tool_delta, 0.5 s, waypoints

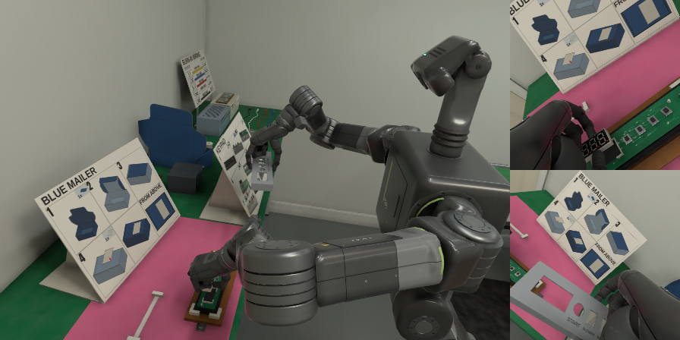R 58 463 974, 1 100 0, -100 1 2, 34, tips 14 12 124, 15 79 125, 6 45 63, -10 43 56, -22 42 51. L -61 672 691, 1 100 9, 98 1 -22, 7, tips 19 -31 106, 19 -62 108, 6 -45 62, -10 -43 56, -22 -42 51. Base. Camera 726, 4 44 90, 100 -8 0

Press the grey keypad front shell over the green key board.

R500500500500500500485t503525495i502476495m500500500r500500500l500500500 L496501519501500500493t501489495i501513493m500500500r500500500l501500500 B500500500
